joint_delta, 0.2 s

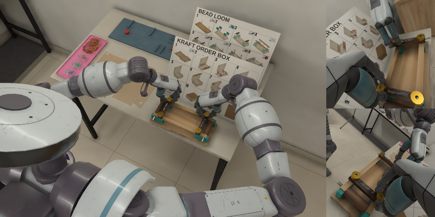R joints 69 49 -62 93 101 -74 -70, 639 -200 901, 1 0 -100, -21 98 0, 15, tips 21 40 153, 34 75 155, 9 75 154. L joints 56 32 -53 109 47 -69 8, 637 -6 899, 0 0 -100, -65 76 1, 15, tips 22 -40 153, 34 -76 155, 9 -75 154. Torso joints 526. Base. Camera -41 -398 2068, 45 28 -85, 47 -88 -5

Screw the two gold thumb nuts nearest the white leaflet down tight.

R485519507529474555587485t501513496i498490497m499494497 L517507493478581521393485t501485496i499509498m500506498 B500500500
